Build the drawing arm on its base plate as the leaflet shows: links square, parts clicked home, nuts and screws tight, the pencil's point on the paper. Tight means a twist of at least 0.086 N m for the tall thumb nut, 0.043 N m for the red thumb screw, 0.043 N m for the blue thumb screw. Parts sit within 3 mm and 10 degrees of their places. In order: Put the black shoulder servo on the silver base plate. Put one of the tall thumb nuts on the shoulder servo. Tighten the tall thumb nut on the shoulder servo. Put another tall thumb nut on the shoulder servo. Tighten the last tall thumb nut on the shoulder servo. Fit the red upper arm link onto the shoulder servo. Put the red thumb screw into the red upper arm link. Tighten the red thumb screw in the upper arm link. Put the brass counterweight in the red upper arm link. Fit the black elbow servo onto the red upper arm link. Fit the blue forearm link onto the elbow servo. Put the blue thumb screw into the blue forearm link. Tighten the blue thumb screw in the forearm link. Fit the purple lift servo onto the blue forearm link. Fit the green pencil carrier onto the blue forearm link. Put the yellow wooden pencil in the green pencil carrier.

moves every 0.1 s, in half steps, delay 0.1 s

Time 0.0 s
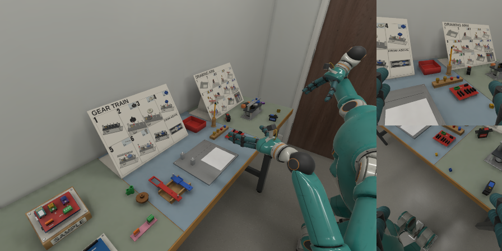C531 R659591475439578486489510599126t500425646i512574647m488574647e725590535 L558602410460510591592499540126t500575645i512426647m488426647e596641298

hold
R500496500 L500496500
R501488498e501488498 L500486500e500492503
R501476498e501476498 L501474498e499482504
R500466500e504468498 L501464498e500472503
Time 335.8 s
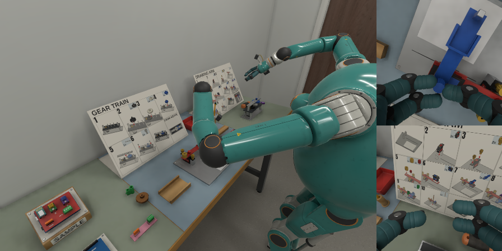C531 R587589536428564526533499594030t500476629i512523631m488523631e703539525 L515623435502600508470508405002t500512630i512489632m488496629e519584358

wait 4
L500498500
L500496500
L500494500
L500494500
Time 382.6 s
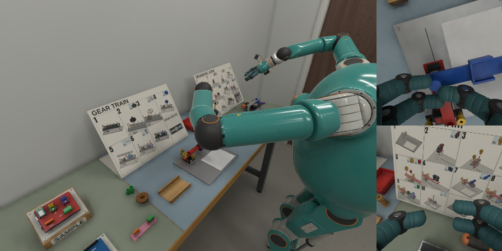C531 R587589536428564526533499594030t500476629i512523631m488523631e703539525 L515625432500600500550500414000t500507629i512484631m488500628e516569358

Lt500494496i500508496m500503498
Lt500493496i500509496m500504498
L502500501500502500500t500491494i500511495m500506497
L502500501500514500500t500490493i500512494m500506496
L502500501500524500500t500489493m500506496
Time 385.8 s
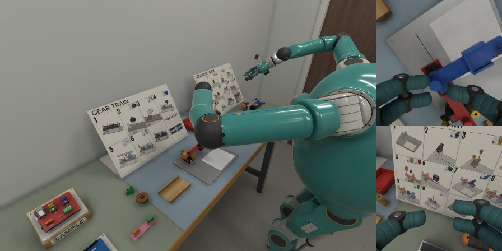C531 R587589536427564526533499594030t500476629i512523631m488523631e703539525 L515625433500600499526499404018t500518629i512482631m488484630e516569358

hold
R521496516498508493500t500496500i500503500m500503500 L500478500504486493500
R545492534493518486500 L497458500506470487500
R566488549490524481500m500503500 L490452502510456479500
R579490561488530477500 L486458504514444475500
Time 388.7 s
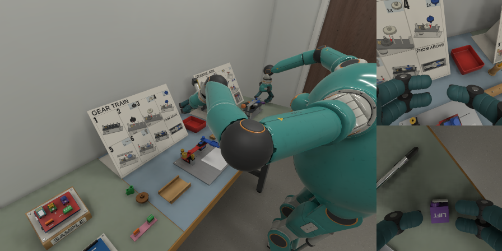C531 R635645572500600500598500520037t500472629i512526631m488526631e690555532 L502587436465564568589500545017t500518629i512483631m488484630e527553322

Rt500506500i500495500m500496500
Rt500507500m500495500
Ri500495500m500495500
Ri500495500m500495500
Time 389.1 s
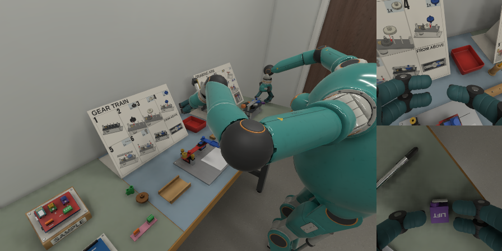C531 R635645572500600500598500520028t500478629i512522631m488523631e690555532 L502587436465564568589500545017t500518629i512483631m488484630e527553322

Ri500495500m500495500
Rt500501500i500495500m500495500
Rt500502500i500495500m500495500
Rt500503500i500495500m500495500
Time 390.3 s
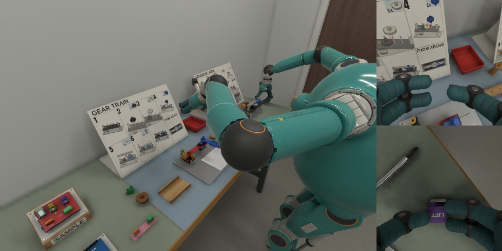C531 R635645572500600500598501521016t500481630i512514631m488514631e690555532 L502587436465564568589500545017t500518629i512483631m488484630e527553322

hold
R498482499497518500500t500517489
R497464495496538499500
R492458488493552499500
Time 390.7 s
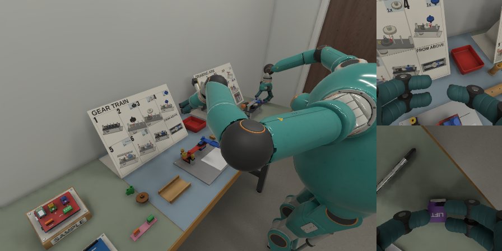C531 R635642572500600498599501511016t500481631i512514631m488514631e690554532 L502587436465564568589500545017t500518629i512483631m488484630e526553322

R490464484492562501500
R489464482490566502500
R487464481490568505500e508478497
R487466478490568505500
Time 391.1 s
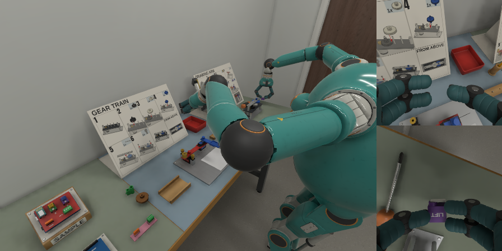C531 R632634568497600493594500465016t500481631i512514631m488514631e691551531 L502587436465564568589500545017t500518629i512483631m488484630e527553322

R487466478492566506500
R487466478492566506500
R487466478493566508500
R488468477495566509500
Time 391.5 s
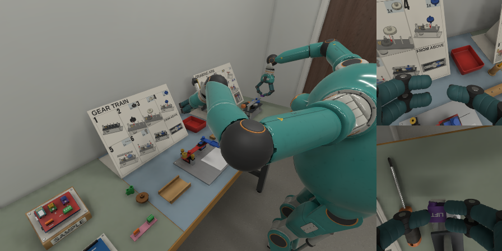C531 R629626563488599491565500424016t500481631i512514631m488514631e695546530 L502587436465564568589500545017t500518629i512483631m488484630e526553322

R488468477495568509500
R488466477495568509500
R486466477496566510500
R486466477498566511500
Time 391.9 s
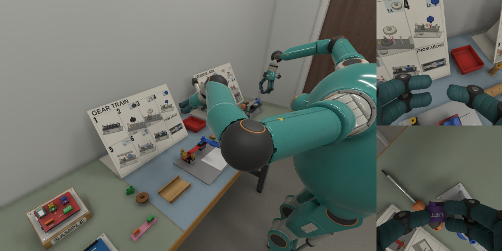C531 R626618558477597498513501401016t500481631i512514631m488514631e703541526 L502587436465564568589500545017t500518629i512483631m488484630e526553322

R487466475498566511500
R487466475499568510500
R487468475502568510500
R487468475502566510500
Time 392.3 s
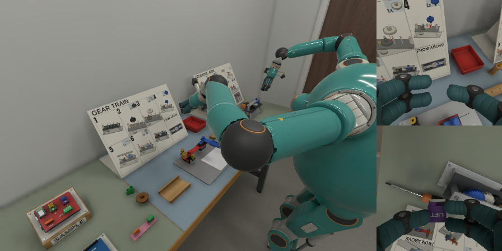C531 R623611553472596509469500405016t500481631i512514631m488514631e708539523 L502587436465564568589500545017t500518629i512483631m488484630e526553322

R486470477503560508500
R492482488502538504500
hold
R500500500
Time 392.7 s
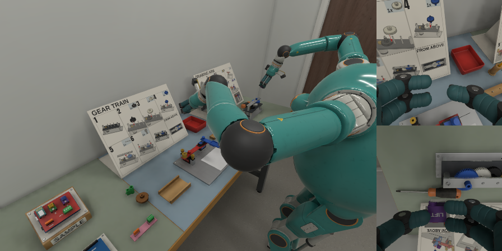C531 R621606550474594521438500422016t500481631i512514631m488514631e709537522 L502587436465564568589500545017t500518629i512483631m488484630e526553322

hold
hold
B500501500
B500503500
Rt500518487i500486492m500487493 B500506500
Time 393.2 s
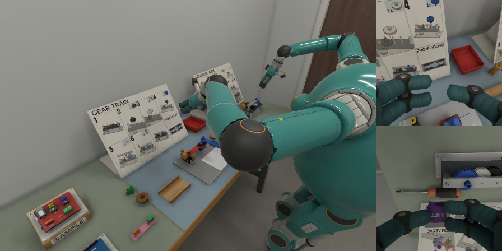C531 R621606550474594521438500422016t500481631i512514631m488514631e709537522 L502587436465564568589500545017t500518629i512483631m488484630e526553321

B500508500
B500510500
B500512500
B500514500
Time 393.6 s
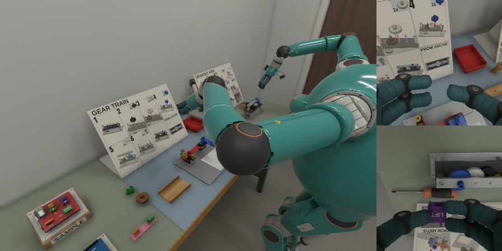C531 R618606546474594521438500422016t500481631i512514631m488514631e706537519 L499587433465564568589500545017t500518629i512483631m488484630e523553318

B501516500
B501518500
B500520500
B500522500
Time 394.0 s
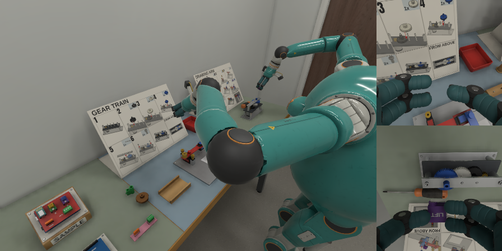C531 R614606542474594521438500422016t500481631i512514631m488514631e702537515 L494587428465564568589500545017t500518629i512483631m488484630e520553314

B500524500
B501525500
B501527499
B500529499
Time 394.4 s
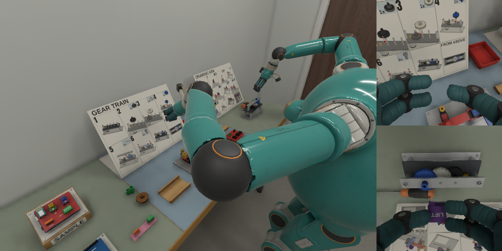C531 R607606533474594521438500422016t500481631i512514631m488514631e695537507 L487587420465564568589500545017t500518629i512483631m488484630e513553306

B500530500
R500498497502500501500 B501532500
B501533500
B500534500
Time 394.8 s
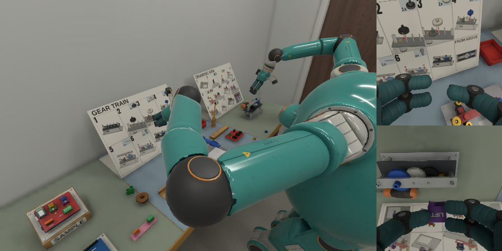C531 R598606523473594521438500422016t500481631i512514631m488514631e686537497 L478587410465564568589500545017t500518629i512483631m488484630e504553296

B500535500
B501536500
L500500500 B501537500
B501538500
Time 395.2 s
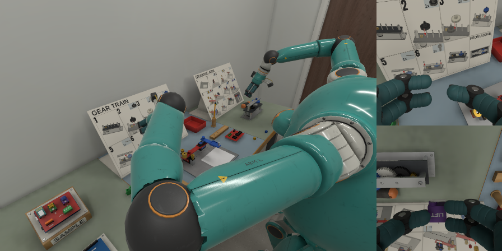C531 R587606511473594521438500422016t500481631i512514631m488514631e676537485 L468587398465564568589500545017t500518629i512483631m488484630e493553285

B501539499
B500540499
R500500500 B500540500
B501540500
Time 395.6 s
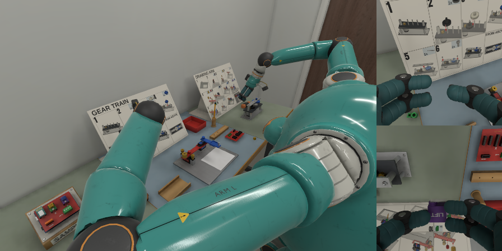C531 R574606497473594521438500422016t500481631i512514631m488514631e662537469 L455587383466564568589500545017t500518629i512483631m488484630e479553269

B501540500
B501540500
B500540500
Ri500487493m500488494 B500539500
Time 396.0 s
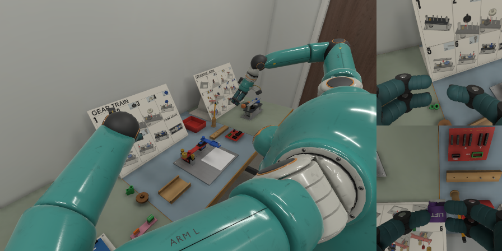C531 R564606486473594521438500422016t500481631i512514631m488514631e653537459 L444587372466564568589500545017t500518629i512483631m488484630e470553259

B501539500
B501539499
B501538499
B501537500
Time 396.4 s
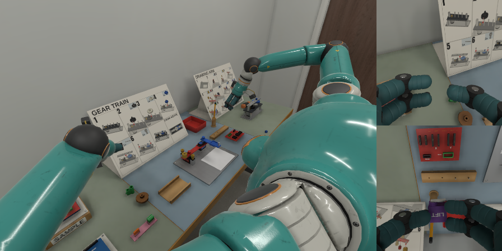C531 R551606471473594521438500422016t500482630i512514632m488514632e639537443 L431587358466564568589500545017t500518629i512483631m488484630e455553243

B500537500
B500536500
B501535500
B501534500
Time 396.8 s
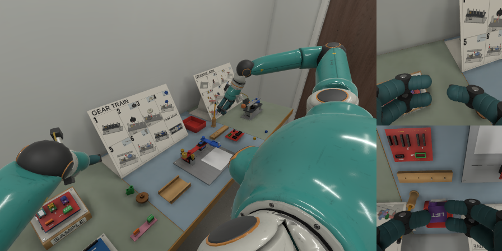C531 R541606459473594522438500422016t500482630i512514632m488514632e628537431 L421587346466564568589500545017t500518629i512483631m488484630e445553231

B500532500
B500531500
B501530500
B501528499
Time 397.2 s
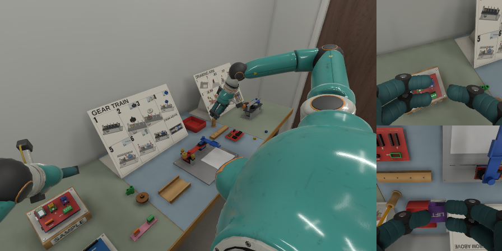C531 R531606449473594522438500422016t500482630i512514632m488514632e619537421 L412587336466564569589500545017t500518629i512483631m488484630e435553221

B500526499
B500524500
B500523500
B500521500
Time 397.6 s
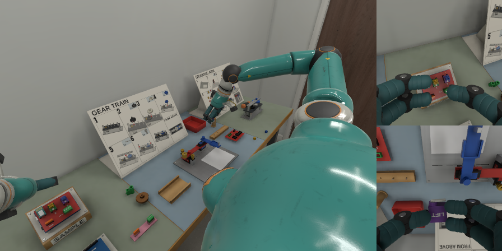C531 R525606442473594522438500422016t500482630i512514632m488514632e613537414 L405587329466564569589500545017t500518629i512483631m488484630e430553215

B501519500
B501517500
B500515500
B500513500
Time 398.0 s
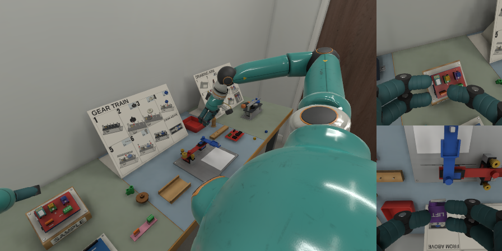C531 R519606436473594521438500422016t500482630i512514632m488514632e608537408 L400587323466564569589500545017t500518629i512483631m488484630e424553209

Ri500485492m500486493 B500511500
B500509500
B500506500
B500504500
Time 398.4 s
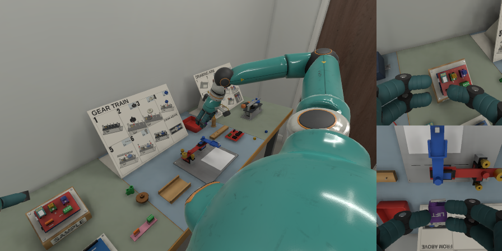C531 R516606432473594522438500422016t500482630i512514632m488515632e604537404 L397587319466564569589500545017t500518629i512483631m488484630e421553205

hold
hold
hold
R514514491492500491500
